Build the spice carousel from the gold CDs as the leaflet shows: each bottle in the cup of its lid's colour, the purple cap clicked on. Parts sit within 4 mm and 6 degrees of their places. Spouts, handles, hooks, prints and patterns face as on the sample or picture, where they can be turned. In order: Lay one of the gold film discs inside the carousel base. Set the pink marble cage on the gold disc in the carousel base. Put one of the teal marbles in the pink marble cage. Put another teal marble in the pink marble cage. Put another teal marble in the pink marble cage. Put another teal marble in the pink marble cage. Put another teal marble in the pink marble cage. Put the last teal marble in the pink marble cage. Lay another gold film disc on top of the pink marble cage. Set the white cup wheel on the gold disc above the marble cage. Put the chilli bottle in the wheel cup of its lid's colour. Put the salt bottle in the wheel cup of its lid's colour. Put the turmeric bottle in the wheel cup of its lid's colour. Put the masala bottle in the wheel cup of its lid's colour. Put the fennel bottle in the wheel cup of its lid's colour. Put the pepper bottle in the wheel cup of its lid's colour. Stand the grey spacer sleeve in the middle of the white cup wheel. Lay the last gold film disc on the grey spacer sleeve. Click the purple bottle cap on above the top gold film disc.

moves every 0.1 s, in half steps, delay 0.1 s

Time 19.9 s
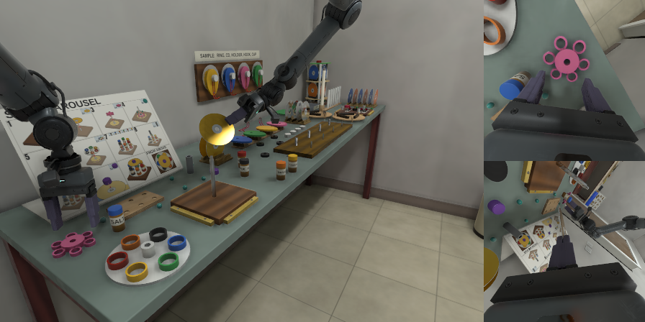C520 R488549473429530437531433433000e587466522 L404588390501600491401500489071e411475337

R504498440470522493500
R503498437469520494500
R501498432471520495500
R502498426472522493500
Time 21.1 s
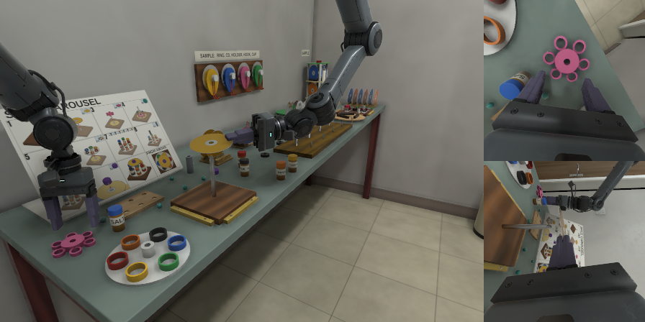C520 R489552435406508467497401485000e596490495 L405588390501600491401500489071e411475337

R501526483482514496500e497526459
R502520492488508497500
R501512498494504499500
hold
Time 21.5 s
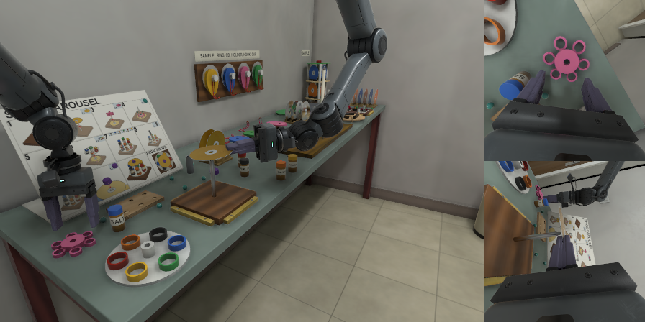C520 R490558431404507474493400498000e597496486 L404588391501600491401500489071e411475337

hold
hold
R499506502501500498500 L500514500
R499514502 L500526500
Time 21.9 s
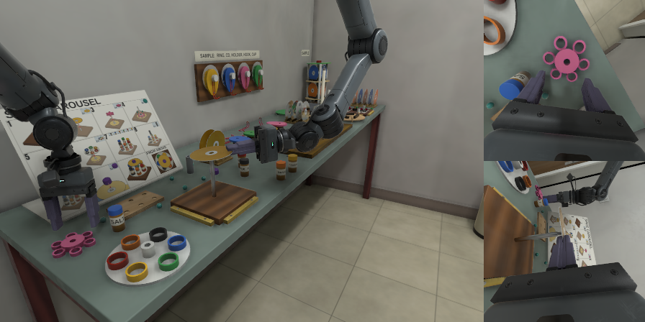C520 R490558431404507474493400498000e597496485 L404588391501600491401500489071e411475337

R499516502501500498500 L502530501
R500514500 L500526500
R500516500501500498500 L500516500
R500514500501500498500
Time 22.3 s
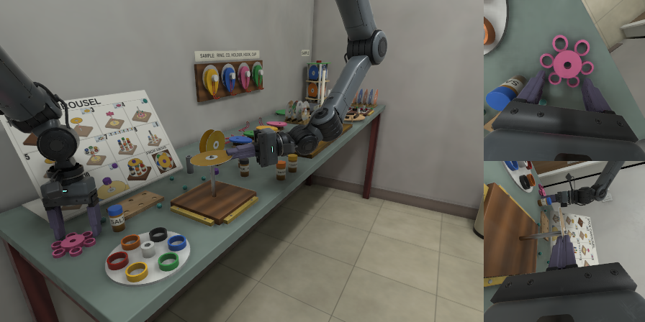C520 R490561431404508474492400498000e596497484 L405594391501600491401500489071e412478339

hold
R500502500
hold
hold
R500512500502500496500 L500500500500500500460
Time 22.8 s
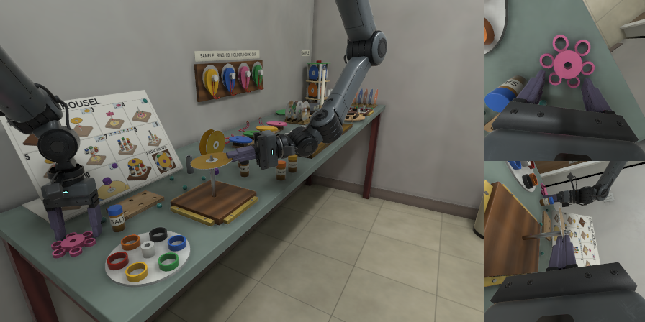C520 R490563431404509474491400497000e595498484 L405594391501600491401500489071e412478339

R500526500501500494500 L500500500500500500460
R500540500502500492500 L500500500500500500460
R500552500503500488500 L498500499500500500460
R498558499504500487500 L500500500500500500460
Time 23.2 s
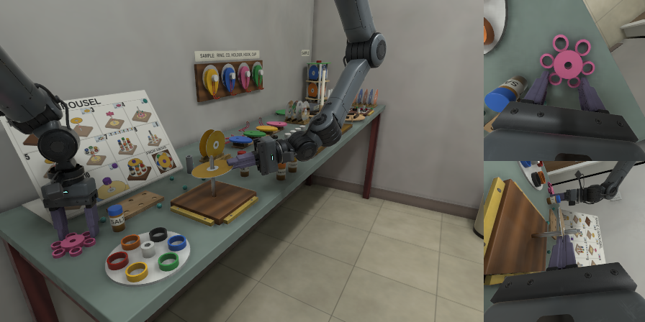C520 R490570431404514475486401496000e594499482 L405594391501600491401500489057e412478339

R498556499503500488500 L500500500500500500490
R500546500502500490500 L500500500501500498490
R500536500502500492500 L500500500501500498490
R499526502
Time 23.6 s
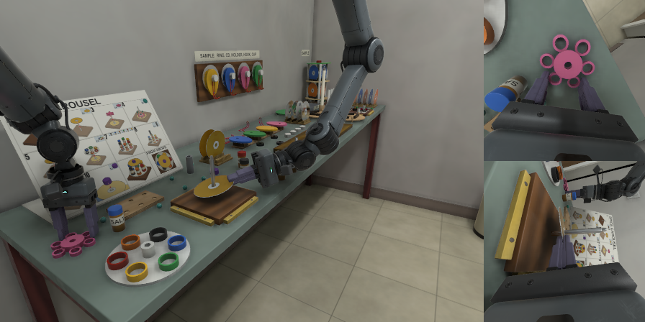C520 R489581431406523475478403494000e591502479 L404594391502600492401501489057e412478339

R500518500501500498520
R500510500500500500500
hold
hold
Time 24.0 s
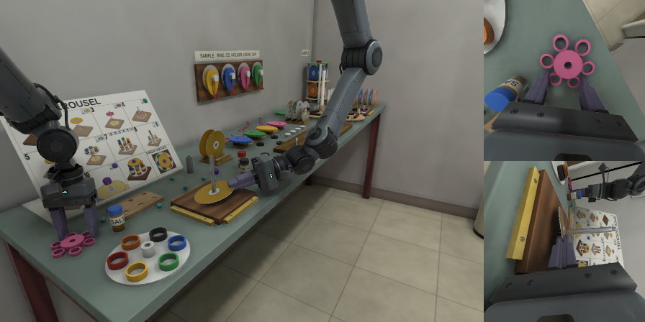C520 R489584431406524475477403494008e590504477 L405594391501600492401500489057e412478339

hold
hold
R504500502 L500498500
R518500504 L500484500
R530498507e511490514 L502466501
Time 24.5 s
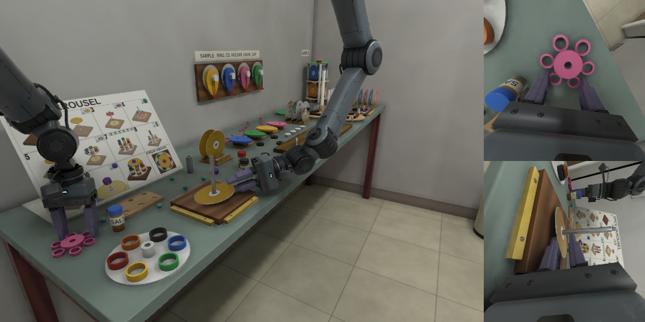C520 R490584431406524475477403494020e590504477 L405594391502600492401501489057e412478339

R530490507504494500500e511484528 L506442505500502500500
R521482508511486501508 L515424511
R508476506517480501500 L532420522500504500500
R500476504521474501500 L552426531500506500500
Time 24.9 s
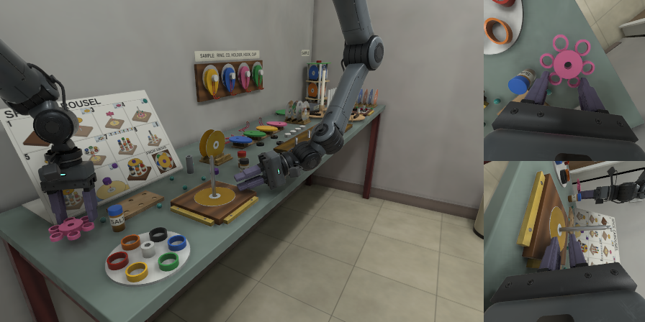C520 R495582433407525471478403489020e592500482 L406582392501600492401500490057e410473335

R494478508523472502500 L570440540498506499500e490492526
R492482512523472502500 L577454548498506499500e488492549
R490486511523472502500 L584466551e483484567
R490490513523470502500 L586472552500504500500e483476583
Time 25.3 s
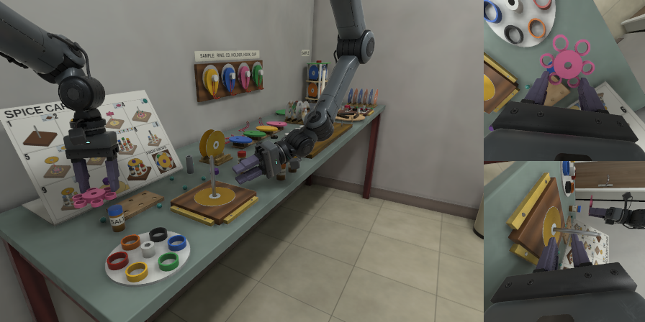C520 R494577435414530458483407468028e590495495 L420568400500600492400500494057e408470340

R490494513523470502500 L586476552500506500500e486472595
R489496515523472502500 L586478552499506497500e492468605
R489496515523472502500 L587480550499506497500e500466611
R486496515524472500500 L587480550e510460618
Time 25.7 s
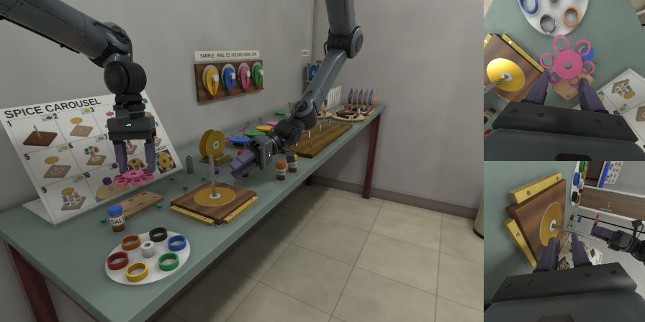C520 R492576438424537446494414449028e584491504 L439563412500600492400500498057e405464360

R484498519524472500500 L587480550500504500500e524472613
R484500519523470502500 L586478552500506500500e534480605
R483502521523470502500 L587480550e543484600
R483502523524472500500 L585484554500504500500e550480599
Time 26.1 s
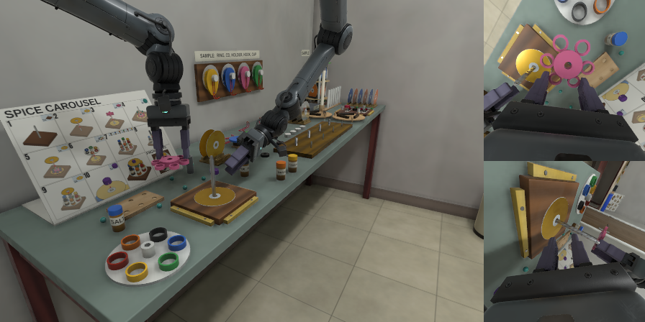C520 R489575441436546439508425434028e578487512 L458558423500600492400500502057e409458385

R480504524524472500500 L582490550498506499500e557482594
R479504525523472502500 L574496544e554494572
R477506525523472502500 L552506529501504498500
R477508525523472502500 L530514516501504498500
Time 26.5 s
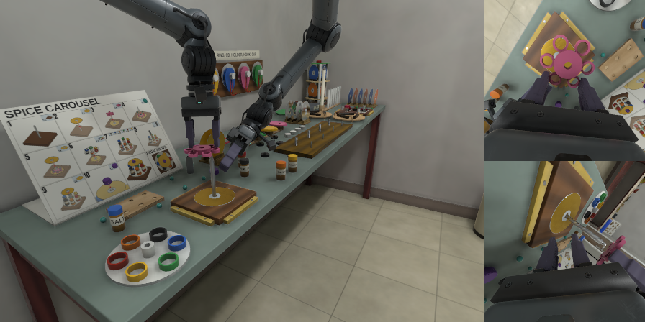C520 R484576447449557436525438425028e570484517 L476556434499600491400500505057e421455405

R474508527523472502500 L511510505
R472508531524472500500 L504502502
R473512534524472500500 L499500502
R475512530523472502500
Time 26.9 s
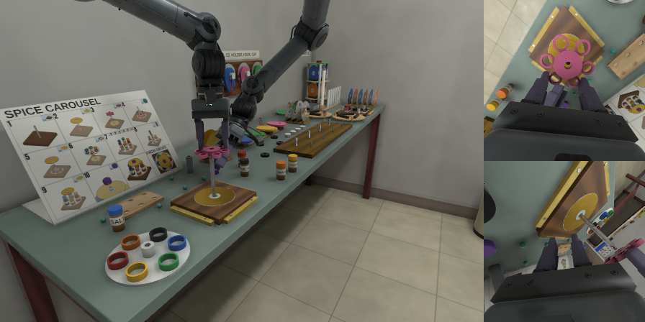C520 R479578453462568438542453423028e559482520 L480558436500600491400501507057e424457408

R476510526525472503500
R479510525524472500500
R480512524524472500500
R481510522524472500500
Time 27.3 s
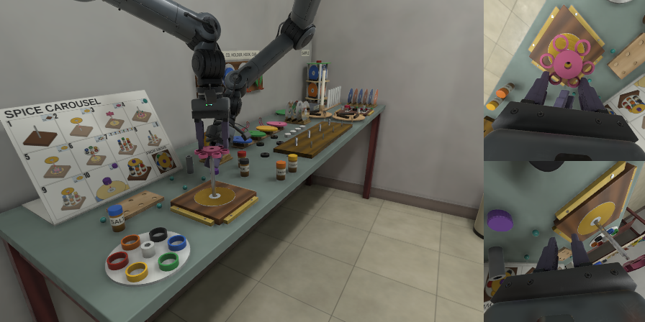C520 R474580459474579444560468426028e548481521 L480558437500600491400501507057e424457408

R484510519524472500500
R485510517523472502500e449488500
R488510516523472502500
R489510515525472503500
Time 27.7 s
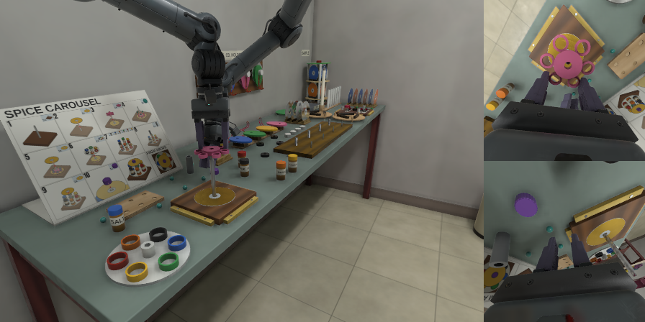C520 R470583464484588455575481437028e537479521 L480558437500600491400501507057e424457408

R490512511526472501500
R491512509524472500500
R492510507523472502500
R495510506521476501500
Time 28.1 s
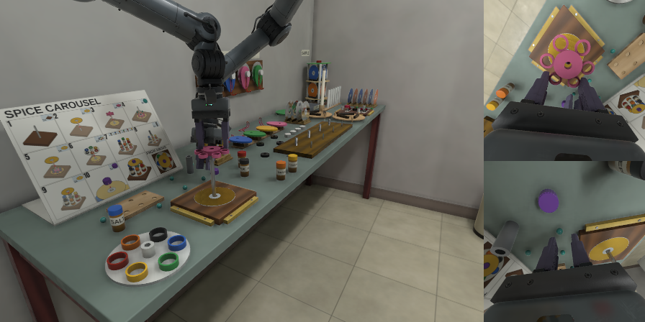C520 R468585466490595469588493452028e528477519 L480558436500600491400501507057e424457408

R498510504515482501500
R499508502511488501500
hold
hold
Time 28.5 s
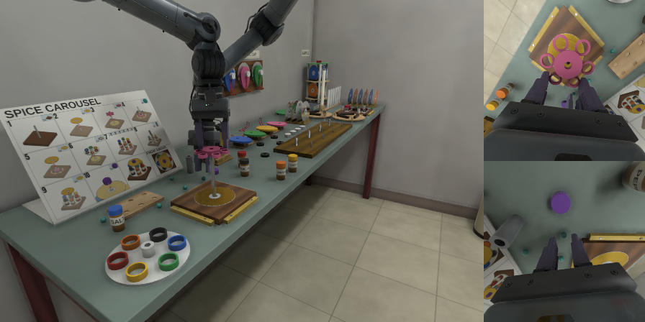C520 R467587467493598480594500465028e522477517 L480558437500600491400501507057e424457408

R500500500500500500500
hold
R500502500
R500514500 L498506499499502502500
R500526500 L498514499
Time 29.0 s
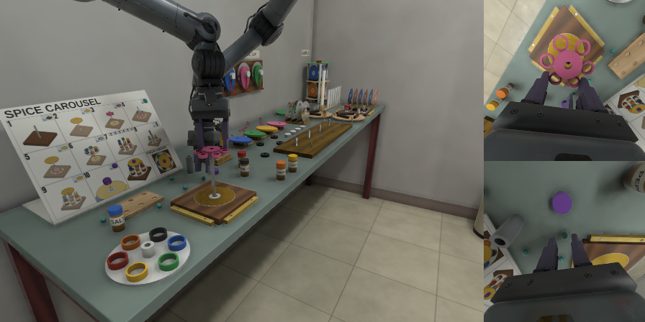C520 R467588467493598481594500465028e522477517 L480558437500600491400501507057e424457408

R499530497 L499516497
R498528499 L501514498
R500518500 L500514500
L499512502
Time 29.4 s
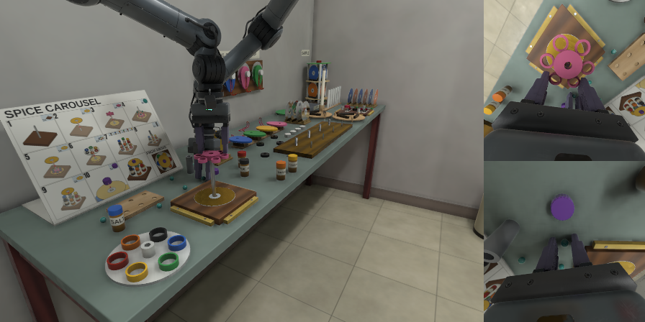C520 R467594467493598480594500466028e521480514 L480562436499600491400500508057e425459408

L499506502
hold
hold
L501500498
hold
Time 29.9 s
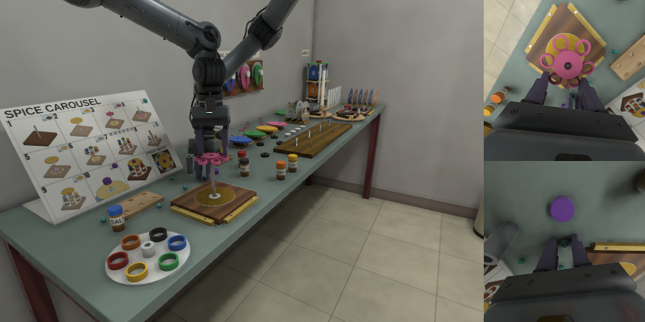C520 R467594467493598481594500465028e521481514 L480563436499600491400500507057e426460408

L500500500
R500500500500498500472 L500508500
L500524500
L500542500
L500556500
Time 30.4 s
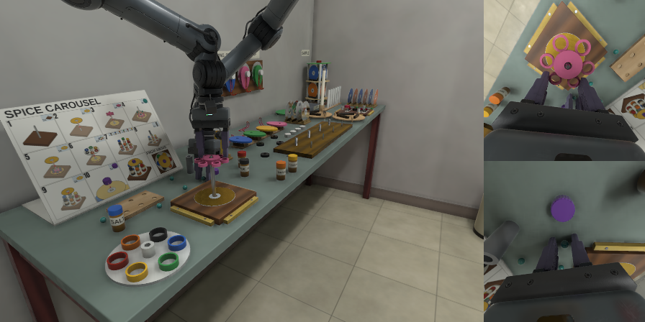C520 R467594467493598481594500466024e521481514 L480565436499600491400500507057e426461408

L500566500e521532501
L500570500
L500562500
L500550500e518544484
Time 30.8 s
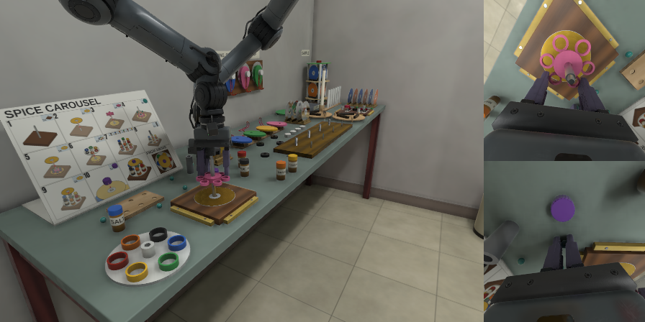C520 R467594467493598481594500466012e521481514 L480579436499600490400500508057e431469408

L500538500e515538483
R500500500 L500528500e511524492
L500516500502500501511
hold
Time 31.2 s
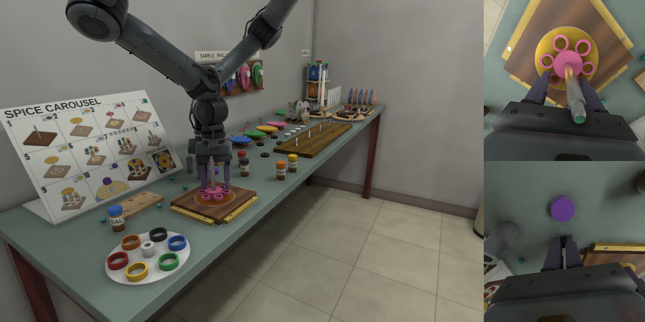C520 R467594467493598480594500466011e521481514 L480589436499600491400500508057e434476405

L500500500
hold
hold
hold
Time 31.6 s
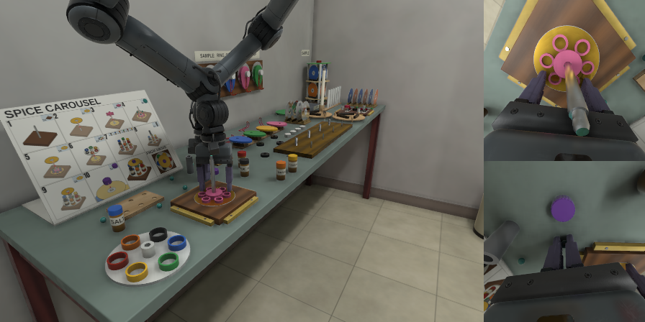C520 R467594467493598480594500466011e521481514 L480589436499600491400500508068e434477405

L499492502
L499480502
R501494498500502500500 L480476504502496501500
R503482493 L452482508506488501500
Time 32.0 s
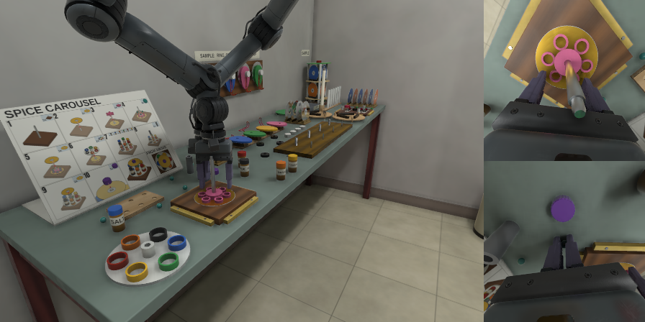C520 R467594467493598480594500466011e521481514 L480586437499600492400500507068e433476405

R512472479499504502500 L428490508511482501460
R525470461497508501500e518492513 L412494503514476502460
R537472445497510501500 L415494493514474502460
R542470436497512501500 L420494482516472503460e444480436
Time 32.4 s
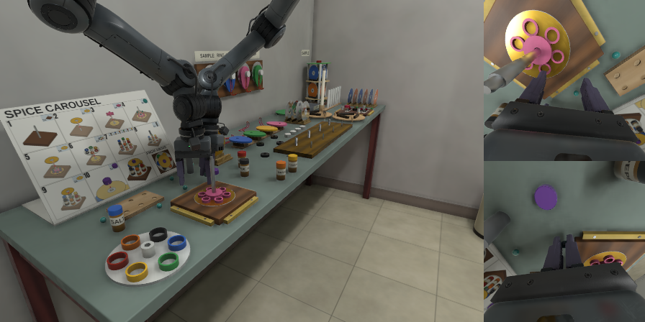C520 R471588461491598480592500462011e524479516 L463584437498600500400498492059e423472397

R543472432497512501500 L431494469517472501469e447482426
R542474429497512501500 L440494454517474501500e452486415
R540478430497514501500 L449500445516474503500e460492412
R535486435497514501500 L456510444514476502500e471498417
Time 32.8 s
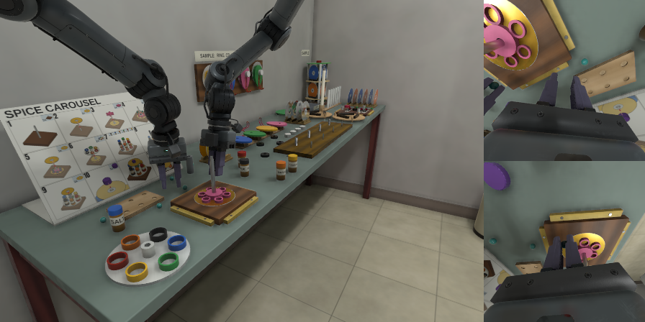C520 R480582446488597479588500453011e529481516 L448583429495599512404499471022e411468380

R524496449497514501500 L470516457511480501500e483506432
R510506465497512501500 L483520476508486502500e497516454
R502510481498508499500 L493518492505492503500e504516473
L498510499
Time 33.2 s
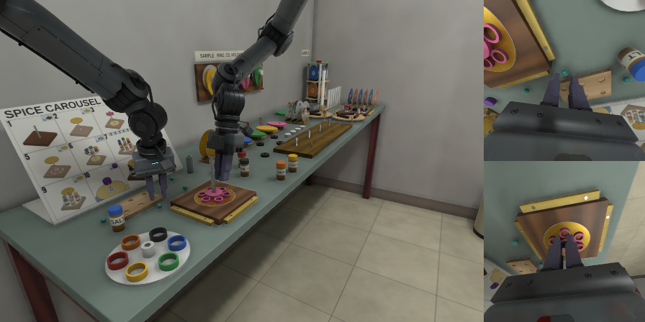C520 R485582436486597479583500445011e530486513 L443587421492598518409500458021e407469365

hold
hold
hold
R502508501 L502514501501500498500
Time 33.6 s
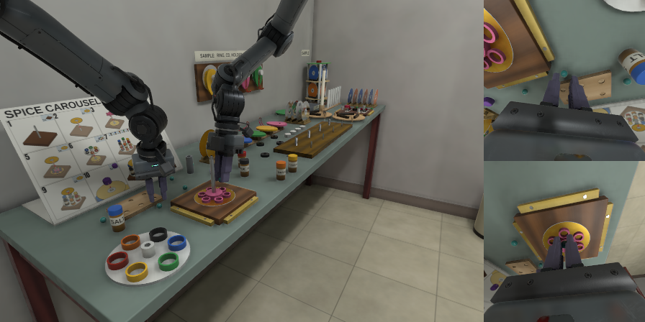C520 R484582436486597479583500444011e530486513 L442587421491598519409500458021e408470364

R502514501499500502500 L502526501
R502516501 L501532498
R500516500 L500528500
R498516499 L500516500e507516494
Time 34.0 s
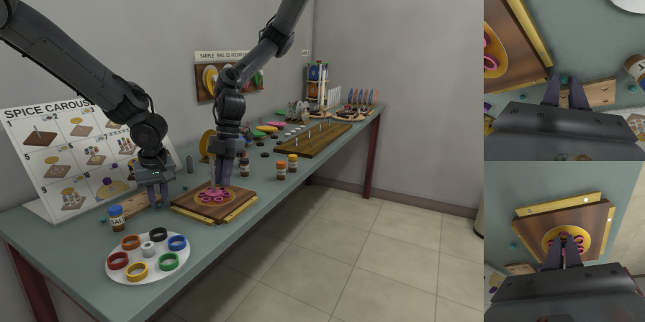C520 R485585436485597478583500444011e531487512 L443593421492598519409500458021e409473365

R500514500
R500508500
hold
R500500500
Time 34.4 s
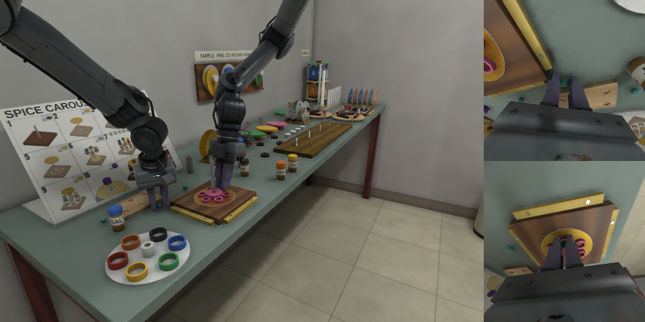C520 R484587436485596478583500444011e531488511 L443594422492598519409501458021e410475364

R500500500500500500510 L500500500500500500479
R500500500500500500509
hold
hold
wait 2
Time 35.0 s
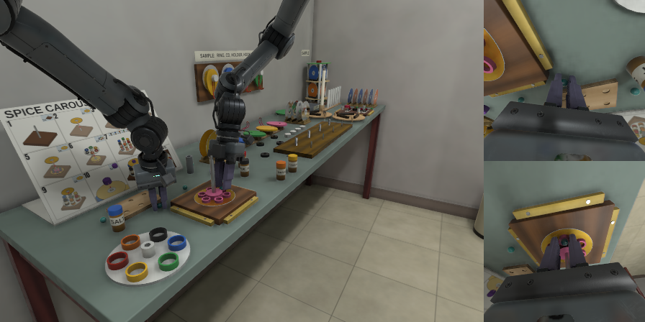C520 R484587436485596478583500444020e531488511 L442594422492598519409501458013e410475364

R502498501 L500498500
R500486504500498500500 L500482500
R496474509500494500507 L503464499
R477478516502484501500 L519444498502500501500
R457490521503474499500 L542434496e488480497
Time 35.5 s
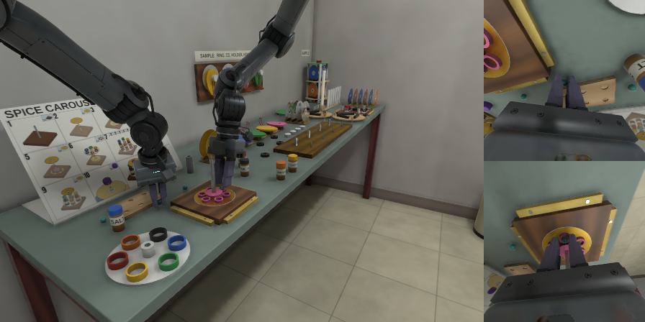C520 R484584437486596478584500446020e531487513 L443590421492598519409501458012e409473363

R433498530503466499500 L571448491501498503500e500498513
R420500537503462499500 L593466491e517524524
R425500537504462497500 L606484491502500501500e530540530
R434502531504462497500 L609496490504500502500e539550534
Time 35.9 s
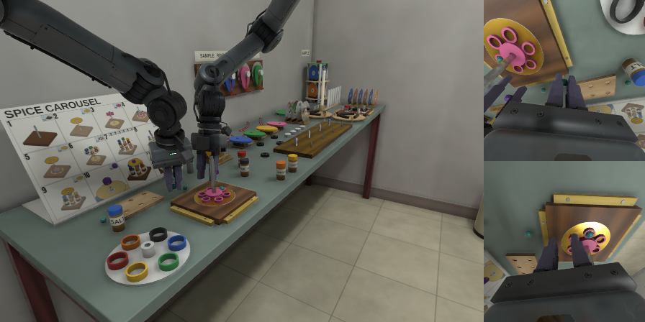C520 R471583443491597477595501468027e520482511 L457578420490597520410500457012e409473364

R444506524503462499500 L604504492e548556534
R455510521503462499500 L592512497502498501500e552554531
R465510517503464499500 L559520506502498501500
R474510512502468501500 L527522508
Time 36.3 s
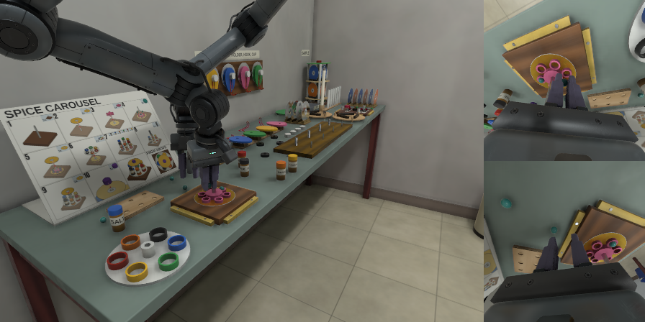C520 R458585449499597478600500497027e506478506 L480579419489597523410500457012e419485372

R484512506502476501500 L508514506
R492510503502484501500
R499508502502492501500
hold
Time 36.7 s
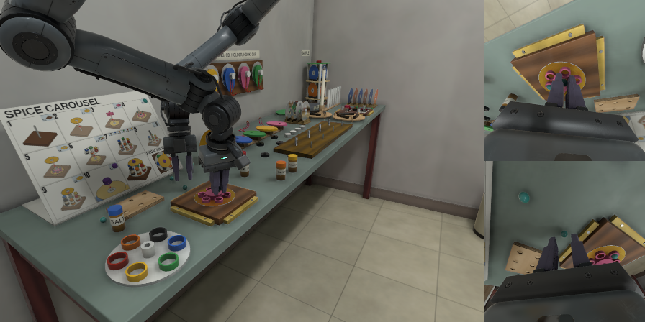C520 R454587451504598479599500516027e501477501 L484582420489597523410500456012e423487374

R500500500500500500500
hold
R500502500 L500502500
R500514500 L499512502502500501500
R502526501 L499520502
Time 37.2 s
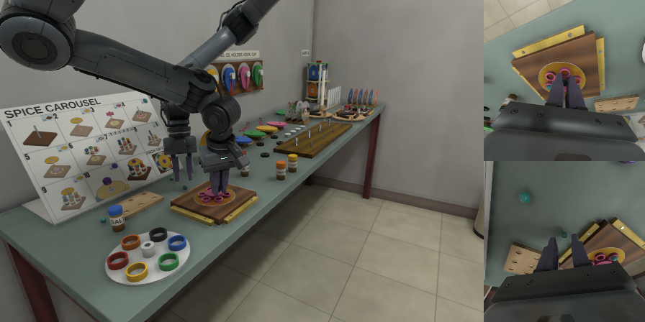C520 R454587451504598479599500517027e500477501 L483582420489597523410500456012e422487374

R502528501 L498524499
R500526500 L500522500
R500516500 L499512502
hold
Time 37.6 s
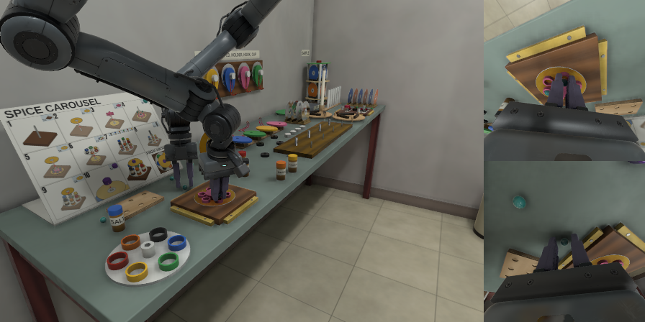C520 R454593451504598479599500517027e500480498 L483587420488596524410500456012e423488375

R499500502
R500500500501500498472 L500500500500500500510
L500500500500500500509
hold
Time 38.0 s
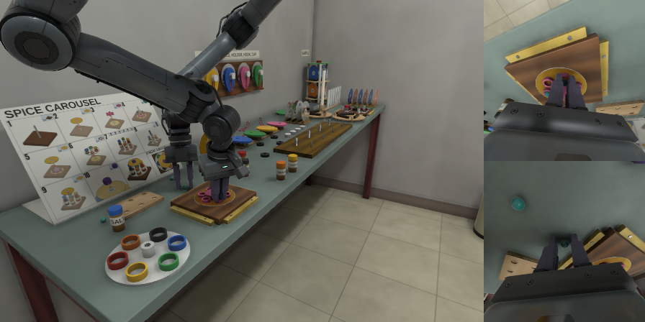C520 R454594451504598480599499517027e500480497 L483588420489597524410500457012e423488375

L500500500
hold
hold
R500498500 L500498500
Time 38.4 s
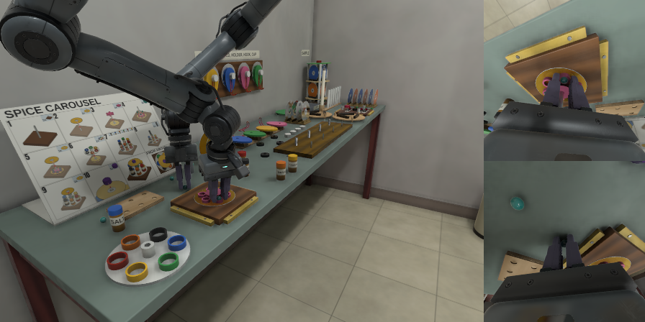C520 R454594451504598480599499517012e500480497 L483588420489597524410500457021e423488375

R503488499499498502500 L499486497e494496499
R509474495499496502500e500484518 L494474495500502500507e487488496
R527466484498492499500 L462476500500510500500e469466494
R548462470496488498500 L429484506498518499500e452444493
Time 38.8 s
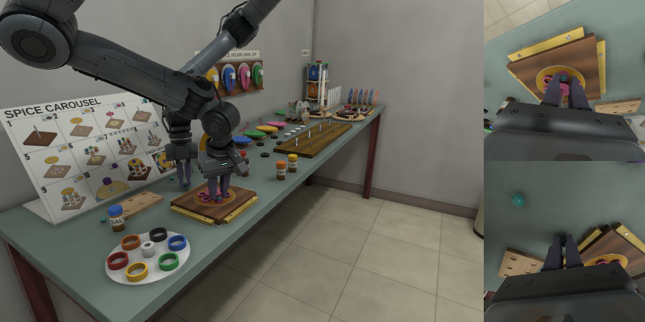C520 R455591450504598479598500519011e500478500 L483585420489596524410500457021e422486375

R560462462496484498500 L405490508497522501500e447442472
R567462457496480498500 L400490505498524499500e452448448
R561474456496478498500 L396490499498526499500e457454433
R549486463496476498500 L393488496497528501500e462452440
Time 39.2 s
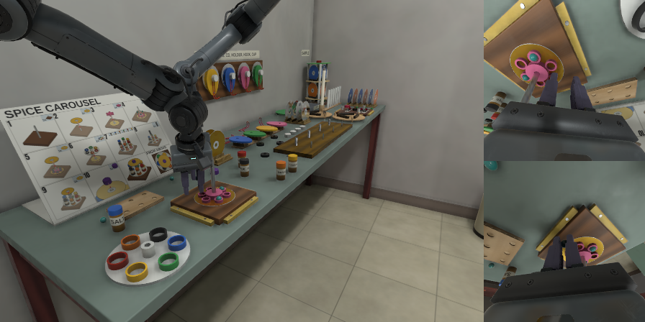C520 R468583443507597478595500530011e504475506 L464582421493597524404500472028e411474368

R530500474496480498500 L395488492497530501500e468454441
R514510485496488498500 L398490487498530499500e476458440
R506510492 L399492474498532499500
L403490467499534502500e485462444
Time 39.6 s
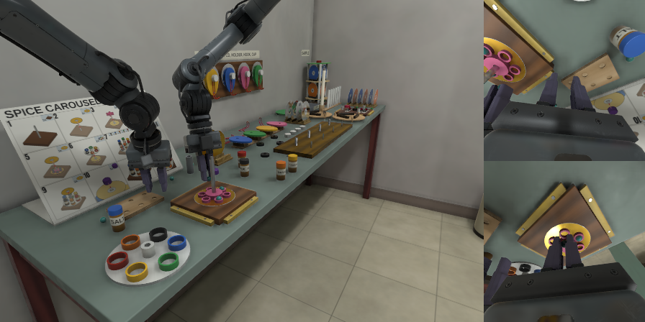C520 R475582437511597477590500543011e503476505 L441579419498597523400500494028e404465355

L406492460497534501500e491472440
L410502453497532501500e494474453
L422520459498530499500e499490473
L440538467498526499500e507514486
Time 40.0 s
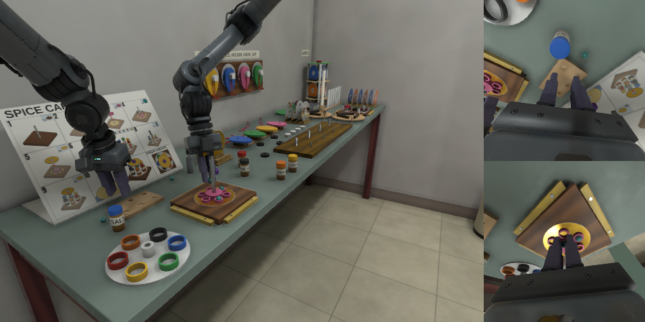C520 R476582436512596476590500544011e503476505 L420578410504598521402500519028e402457343

R502500501 L467544480497520501500e509526500
L488538492499512502500e506522510
L498520499
hold
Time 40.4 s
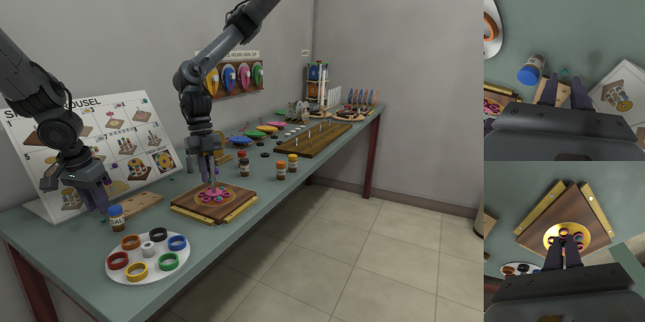C520 R476582436512596476590500544011e503476505 L411586405507598519406500534028e403461343

L498500499
hold
R500502500 L500504500
R500510500502500501500 L500514500
